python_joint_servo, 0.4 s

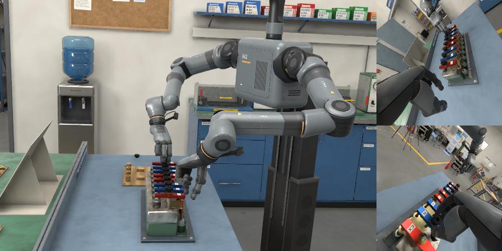R joints 33 69 -63 122 78 -41 -31, 436 -127 178, 1 0 -100, 15 99 0, 25, tips 17 25 124, 25 69 125, 6 64 123, -13 40 66. L joints 15 65 -24 103 90 -58 -60, 540 299 216, 17 4 -98, -25 97 0, 13, tips 16 -26 123, 25 -67 125, 6 -43 74, -13 -40 67. Torso joints 891. Base. Camera 1129 1417 719, -44 -87 -23, -89 45 5
right.servo_j([0.582, 1.197, -1.092, 2.125, 1.366, -0.714, -0.535])
right.gripper.move(0.025)
right.move_thumb(0.017, 0.025, 0.124)
right.move_index(0.025, 0.069, 0.125)
right.move_middle(0.006, 0.064, 0.123)
right.move_ring(-0.013, 0.040, 0.066)
left.servo_j([0.264, 1.127, -0.424, 1.800, 1.571, -1.010, -1.049])
left.gripper.move(0.013)
left.move_thumb(0.016, -0.026, 0.123)
left.move_index(0.025, -0.067, 0.125)
left.move_middle(0.006, -0.043, 0.074)
left.move_ring(-0.013, -0.040, 0.067)
torso.move(0.891)
base.move(0.000, 0.000, 0.000)

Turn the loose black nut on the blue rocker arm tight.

right.servo_j([0.587, 1.191, -1.094, 2.118, 1.385, -0.722, -0.561])
right.gripper.move(0.026)
right.move_index(0.025, 0.067, 0.125)
right.move_middle(0.006, 0.069, 0.125)
left.servo_j([0.267, 1.125, -0.425, 1.795, 1.572, -1.012, -1.051])
left.move_ring(-0.013, -0.040, 0.066)
